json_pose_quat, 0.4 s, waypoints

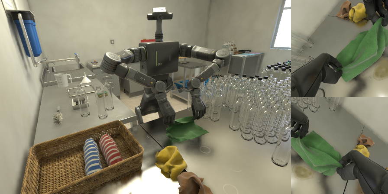R 407 -171 96, -21 6 -98, 97 13 -21, 0, tips 15 47 122, 19 57 126, 4 54 124, -13 50 122, -27 52 109. L 409 35 69, -16 3 -99, -97 20 17, 0, tips 16 -49 120, 22 -60 126, 4 -56 124, -13 -54 122, -28 -55 109. Base. Camera 1114 -633 604, -85 37 -38, 42 91 -4
{"right": {"position": [0.407, -0.171, 0.096], "rotation": [0.099, -0.658, -0.745, 0.050], "gripper": 0.000, "thumb": [0.015, 0.047, 0.122], "index": [0.019, 0.057, 0.126], "middle": [0.004, 0.054, 0.124], "ring": [-0.013, 0.050, 0.122], "little": [-0.027, 0.052, 0.109]}, "left": {"position": [0.409, 0.035, 0.069], "rotation": [0.053, 0.630, -0.772, -0.065], "gripper": 0.000, "thumb": [0.016, -0.049, 0.120], "index": [0.022, -0.060, 0.126], "middle": [0.004, -0.056, 0.124], "ring": [-0.013, -0.054, 0.122], "little": [-0.028, -0.055, 0.109]}, "base": [0.000, 0.000, 0.000]}

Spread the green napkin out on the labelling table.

{"right": {"position": [0.439, -0.175, 0.076], "rotation": [0.115, -0.647, -0.751, 0.066], "thumb": [0.019, 0.068, 0.110], "index": [0.020, 0.039, 0.118], "middle": [0.005, 0.048, 0.121], "ring": [-0.013, 0.051, 0.122]}, "left": {"position": [0.434, 0.040, 0.059], "rotation": [0.052, 0.631, -0.771, -0.068], "thumb": [0.019, -0.067, 0.110], "index": [0.020, -0.042, 0.118], "middle": [0.004, -0.052, 0.122], "ring": [-0.013, -0.055, 0.122], "little": [-0.028, -0.056, 0.109]}, "base": [0.000, 0.000, -0.001]}
